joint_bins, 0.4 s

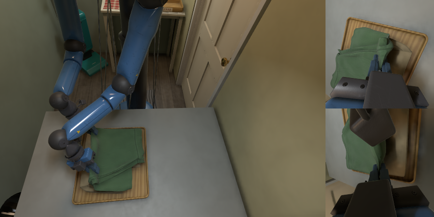R joints -32 7 84 31 -77 -10, 409 118 100, -6 55 -83, 61 -64 -47, 8. L joints -10 20 68 -29 -93 49, 548 245 99, 0 49 -87, 64 -67 -38, 11. Torso joints 785. Base. Camera 638 539 937, -53 -20 -82, -49 86 10

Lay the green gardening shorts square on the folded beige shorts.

142 133 106 141 133 108 16 120 149 80 123 140 144 15 128 128 128 128
